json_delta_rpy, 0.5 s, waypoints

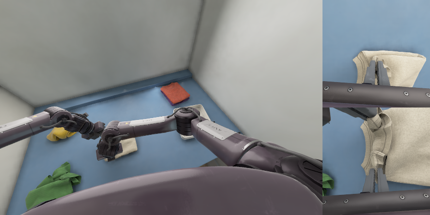R 321 248 50, 16 34 -93, 27 -92 -29, 5. L 437 287 51, 7 -28 -96, 24 -93 29, 5. Base. Camera 129 -8 690, 59 -10 -80, -16 -99 0

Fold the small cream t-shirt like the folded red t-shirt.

{"right": {"position": {"x": 0.1, "y": 0.4, "z": -1.6}, "rotation": {"roll": 0.3, "pitch": -0.2, "yaw": 0.0}, "grip": 0.19}, "left": {"position": {"x": -0.4, "y": 0.1, "z": -2.2}, "rotation": {"roll": -0.6, "pitch": -0.3, "yaw": 0.0}, "grip": 0.05}, "base": {"forward": -0.1, "left": 0.0, "turn_left": 0.0}}
